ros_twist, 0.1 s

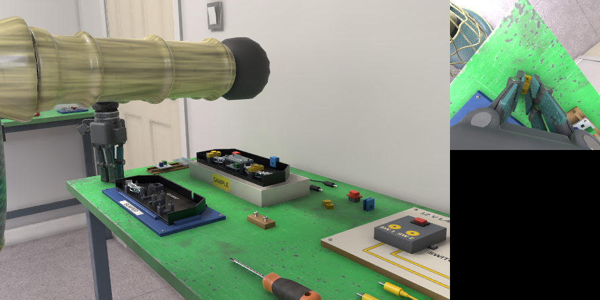R 486 311 20, 0 1 -100, 87 49 0, 13. Camera 107 -867 350, 52 83 -22, 84 -54 -4

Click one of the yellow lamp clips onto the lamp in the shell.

twist: {linear: {x: -0.004, y: -0.010, z: 0.044}, angular: {x: 0.00, y: 0.00, z: 0.04}}
gripper: {position: 0.000}
